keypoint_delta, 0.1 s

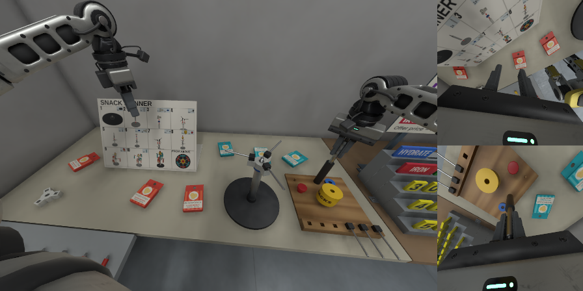R 398 332 358, 0 100 -1, -70 0 72, 12. L -266 205 415, 0 100 0, 64 0 -76, 36. Base. Head 20 40. Camera 507, 0 64 76, 100 0 0

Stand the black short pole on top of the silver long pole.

R498472499492500508508500492 L500500500 B500500500
